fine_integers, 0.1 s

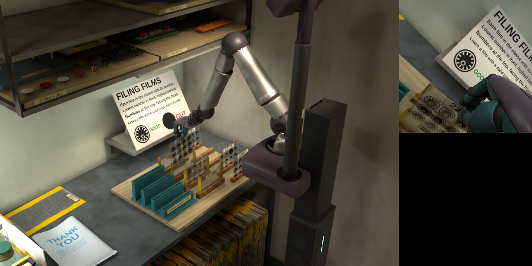R 578 37 243, 17 -10 -98, 98 9 17, 0, tips 16 44 123, 24 54 125, 6 52 125, -10 43 56, -22 42 51. Camera -699 1371 1275, 58 -66 -48, -75 -66 0
57838,3703,24261,19978,21650,701,0,1552,4366,12338,2374,5350,12510,601,5237,12478,-1025,4308,5616,-2197,4169,5073

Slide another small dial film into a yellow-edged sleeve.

57820,3252,23283,20285,21880,1278,0,2153,8066,10038,1874,3150,11310,416,3271,11229,-1059,4252,5600,-2157,4171,5062
